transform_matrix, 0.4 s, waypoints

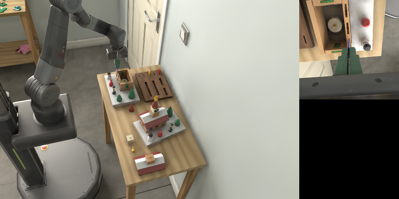R 461 215 142, 0 0 -100, -100 0 0, 2. Base. Camera 210 -938 1273, 24 59 -77, 95 -30 7
matrix: -0.003 -1.000 -0.005 0.461 -1.000 0.003 -0.001 0.215 0.001 0.005 -1.000 0.142; gripper: 0.002
base: 0.000 0.000 0.000

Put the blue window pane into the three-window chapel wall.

matrix: -0.006 -1.000 -0.002 0.461 -1.000 0.006 -0.006 0.215 0.006 0.002 -1.000 0.133; gripper: 0.003
